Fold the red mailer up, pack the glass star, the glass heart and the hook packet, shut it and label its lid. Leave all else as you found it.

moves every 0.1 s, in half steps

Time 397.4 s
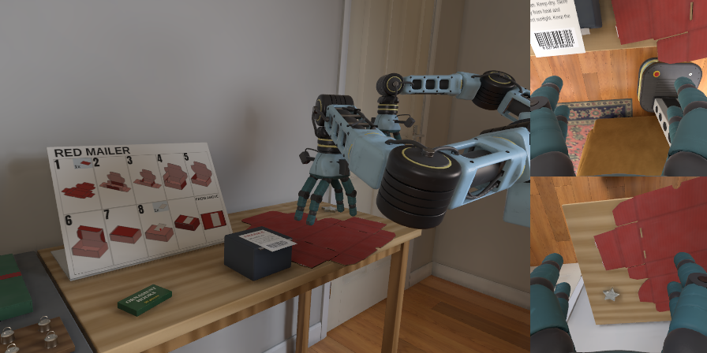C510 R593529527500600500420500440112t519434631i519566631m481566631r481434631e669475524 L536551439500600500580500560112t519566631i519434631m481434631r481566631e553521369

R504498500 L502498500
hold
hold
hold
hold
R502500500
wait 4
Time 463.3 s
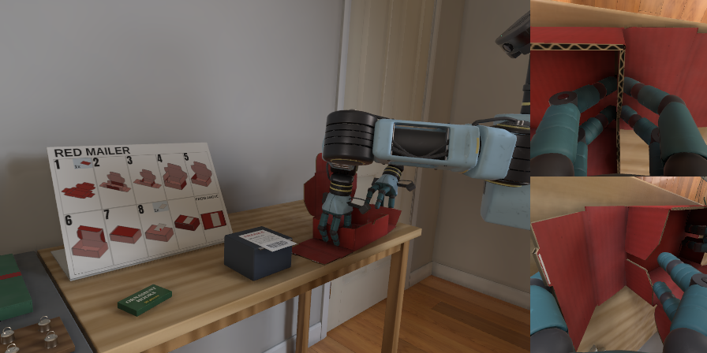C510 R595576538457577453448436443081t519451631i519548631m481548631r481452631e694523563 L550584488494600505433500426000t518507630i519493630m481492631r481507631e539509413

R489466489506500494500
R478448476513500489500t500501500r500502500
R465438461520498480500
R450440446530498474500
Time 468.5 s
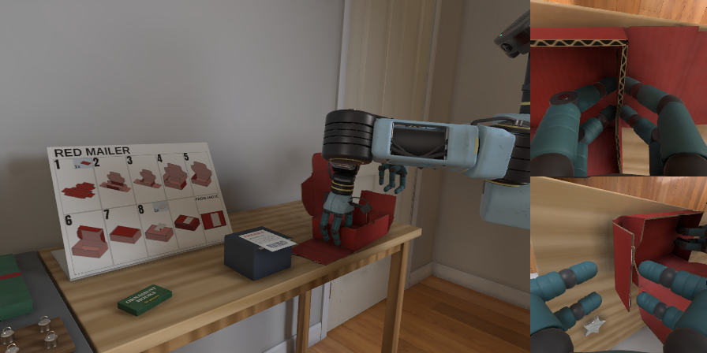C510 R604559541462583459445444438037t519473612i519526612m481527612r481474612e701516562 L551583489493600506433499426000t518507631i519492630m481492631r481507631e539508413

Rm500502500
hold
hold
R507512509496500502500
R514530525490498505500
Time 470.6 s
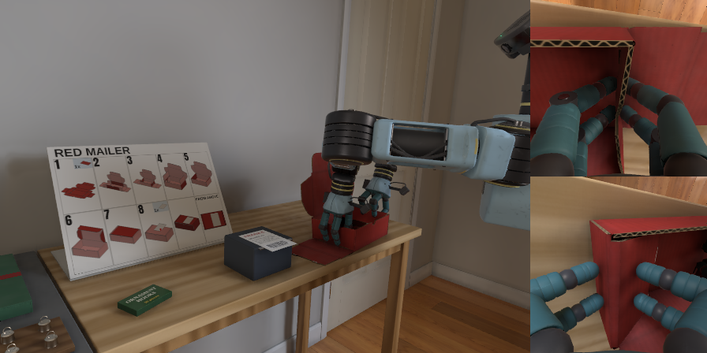C510 R585578522473593474440462429032t519475610i519523608m481523610r481477610e671520564 L551583488493600506433499426000t518507631i519492630m481492631r481508631e539509413

R505538510553506484500t500503498i500496499m500497498r500503498
R507534511546506496500t500504498i500495499m500496498r500504498
R507528511539504507500t500504498i500495499m500496498r500504498
R507518509531502514500i500495499m500496498r500504498
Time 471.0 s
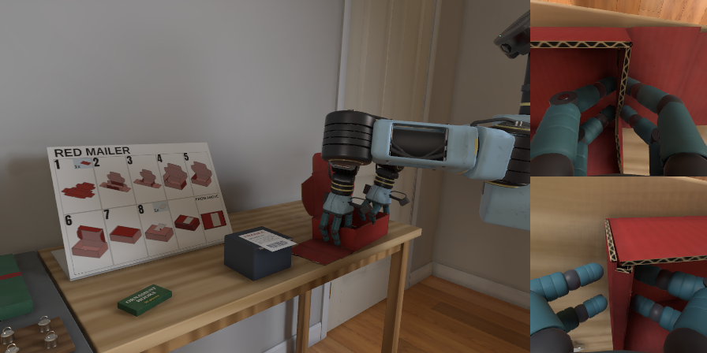C510 R586585524477597503436487424023t519480608i519519607m481519608r481481608e662518563 L551583488493600506433499426000t518507631i519492630m481492631r481508631e539509413

R505512508528502518500t500503499i500495499m500496499r500504499
R504506506522500518500t500503499i500494499m500496499r500504499
R502504504515500515500t500504499i500494499m500496499r500504499
R502504502509500509500t500504499i500494498m500496498r500504498
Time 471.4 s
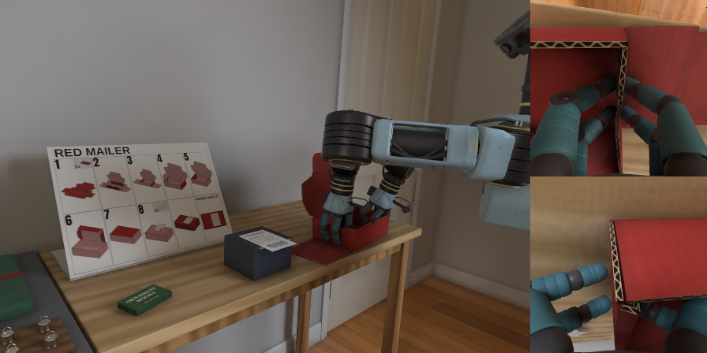C510 R586586525469594514437490423016t519483607i519515606m481515606r481485607e663519563 L551583488493600506433500426000t518507631i519492630m481492631r481508631e539509413

Rt500504499i500494498m500495498r500505498
Rt500504499i500494498m500495498r500505498
Rt500504499i500494498m500495498r500506498
Rt500504499i500494498m500495498r500506498
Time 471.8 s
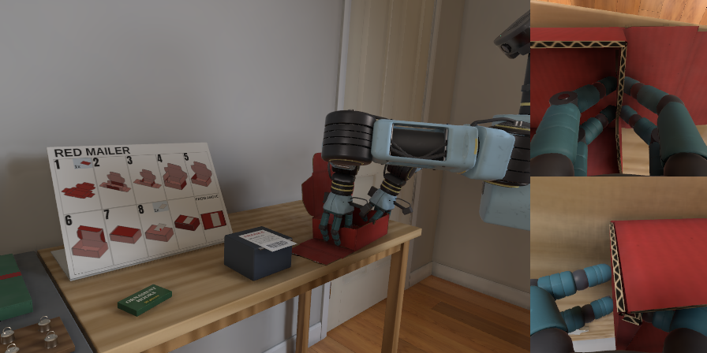C510 R586586526467593516437490423005t519488606i519510605m481510605r481489606e663519563 L551583488493600506433499426000t518507631i519492630m481492631r481508631e539509413

R502500498t500504498i500494497m500494498r500507497
Ri500493497
Rt500504498i500493496m500494497r500507496 Lm501504498r501496498
Rm500494496r500508495 Lt500505502i500497501m500494502r500506502
Ri500492495m500493496 Lt500523506i500476506m500474506r500526506
Rt500505497m500493495r500509494 Lt500543504i500461505m500461504r500539504
Ri500491494m500492495 Lt500547502i500450501m500456500r500550499
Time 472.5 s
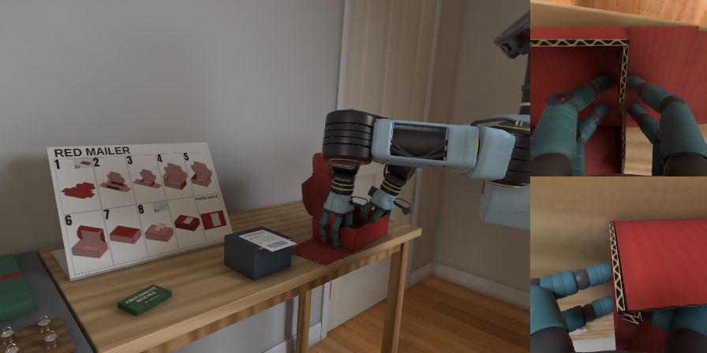C510 R586586526467593516437490423004t519489606i519509606m481509606r481489606e663519563 L551583489493600506433500426025t518520635i519479635m481474636r481526636e539508413

Ri500491493m500492494r500510493 Lt500542498i500461499m500465497
Rt500505496i500490493 Lt500526495i500469496m500473495r500526495
Rm500492494 Li500472492m500484496
Li500478492
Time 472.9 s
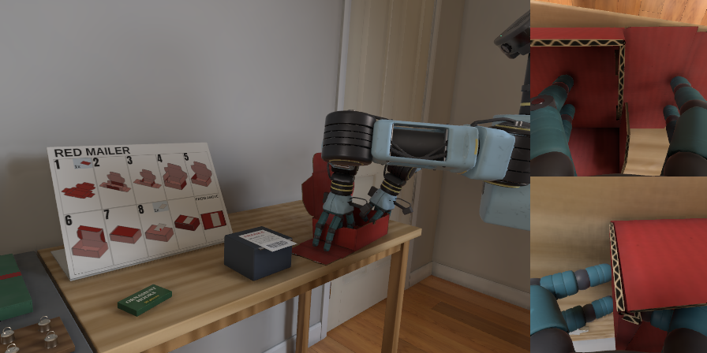C510 R586586526467593516437490423004t519489606i519509606m481509606r481489606e663519563 L551584488494600506433500426107t518564632i519441633m481437632r481563632e539509413

Rt500504497i500492494r500509494 L500494498498500500500i500482493
Rt500503498i500493495m500494496r500507495 L496468494490498497500i500497499
Rt500503499i500494496m500495497r500506496 L489436491481496493500i500505502
Rt500502499i500495497m500496497r500506497 L490406497483496491500
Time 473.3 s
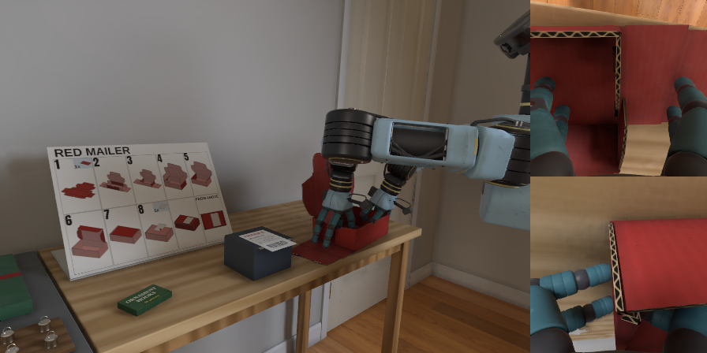C510 R586586525467593516437490423004t519488606i519509606m481509606r481489606e663519563 L550580488495600501434498425112t518566631i519428629m481434631r481566631e539507414

Ri500496497r500505497 L499392510491498493500t500495500i500511503m500505500r500495500
Rt500502499m500497498 L524406544e513460543
Ri500496497r500505497 L548430576502500498500t500489500i500513501m500512500r500489500e522466578
L566452603509500493500t500489500i500512500m500512500r500489500
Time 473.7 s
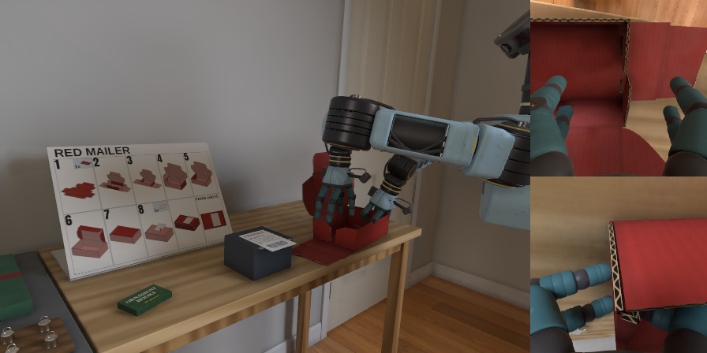C510 R586586525467593516437491423005t519488607i519509606m481510606r481489606e663519563 L552565493498600498434497425105t518560632i519439631m481440631r481560632e541501419

Ri500496498 L571468615519500488500t500498500i500504501m500504501r500496501
L572484617529502482500t500490501i500517502m500517502r500483502
L569502615533502481500t500497499i500504499m500504499r500497499
L569526609531502481500t500498499i500501499m500501499r500500499e523534560
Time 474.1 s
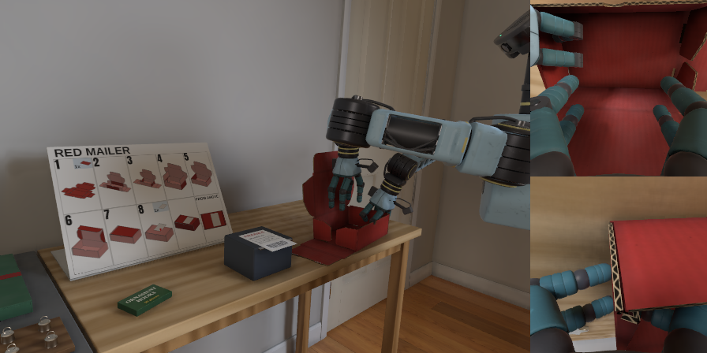C510 R586586525467593516437491423005t519488607i519509606m481510606r481489606e663519563 L564561512506599509434511426081t518550632i519453633m481453633r481547633e545502432

L564544595527500484500t500499499i500499498m500499498r500502498
L543548563t500495500i500506500m500507500r500494500
L518546529t500484500i500523499m500523499r500477499
R500502500 L498542500t500496500i500506500m500506500r500494500
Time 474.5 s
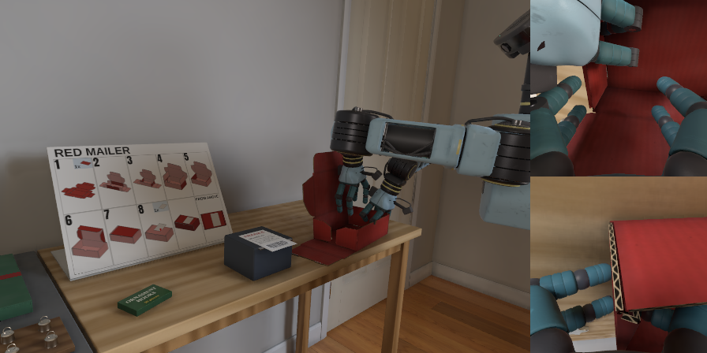C510 R586586525467593516437490423005t519488607i519509606m481510606r481489606e663519563 L572568525513597519435523427072t518545631i519457632m481458632r481544632e548508439

R500504500 L489540487504500500500t500503499i500495499m500494499r500504499
R500506500 L486540481t500508500
L486542481i500491500
R500508498 L491542485i500496501m500495500
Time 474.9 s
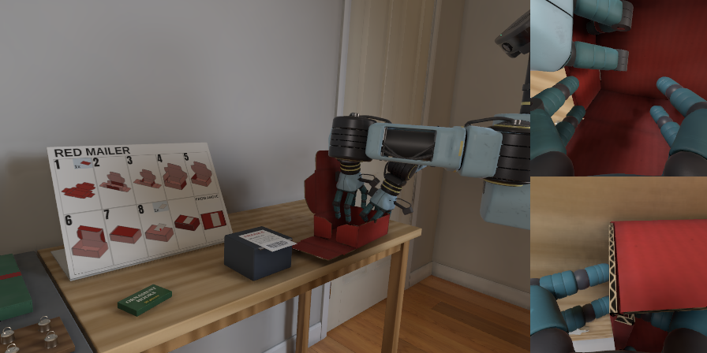C510 R586586526467593516437490423005t519488607i519509606m481510606r481489606e663519563 L570572523514596522436526428082t518548631i519449630m481451630r481546631e546511436

L493540489
Li500505503
Li500510504m500509502
Li500515504m500513503
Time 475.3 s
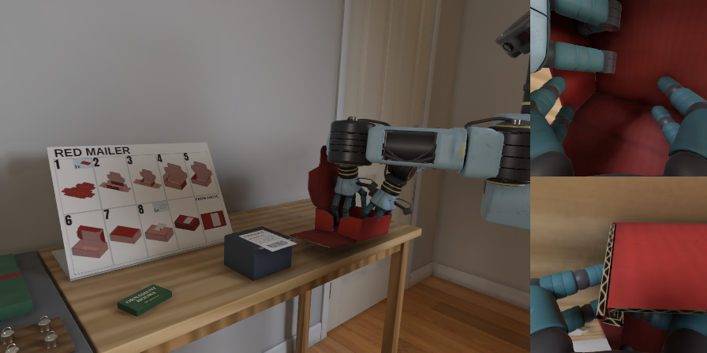C510 R587586526467593516436490423005t519488607i519509606m481509605r481488606e664519563 L569574522516596525436529429094t518548631i519438628m481440629r481547631e545512434

Li500519505m500517503
Li500522505m500519503
Li500524505m500521503
L506518502i500526504m500523503
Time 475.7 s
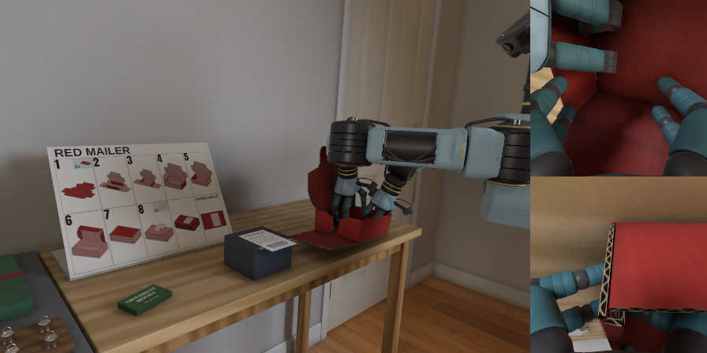C510 R586586526467593515437490423005t519488607i519509606m481509605r481488606e664519563 L569574522517595525436530429092t518548631i519440629m481442630r481547631e545513434

L515512513i500527504m500524502
R498504498 L522502518i500528503m500524502
R498498498t500502500i500495497 L522490520i500526502m500521501e523480542
Re498496500 L517482517i500522501m500517500e521474532
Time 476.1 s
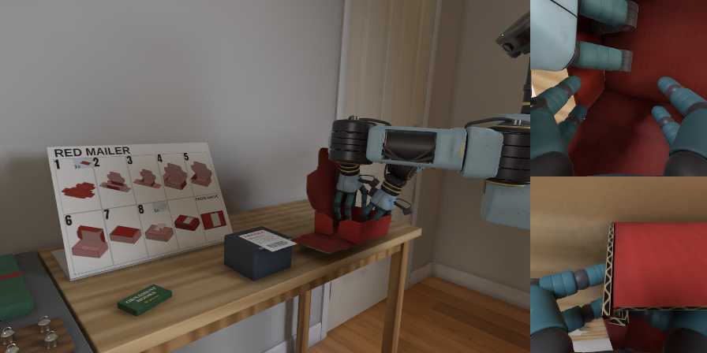C510 R586586526467593515437490423005t519488607i519509606m481509605r481488606e663519563 L571572524517595525436530429079t518548631i519453631m481455632r481547631e546512437

L513472511i500516501m500511499
R500498498 L502462500i500508501m500499500
L488452481i500496500m500488500
R504498500 L466452455496500506500i500485499m500485500
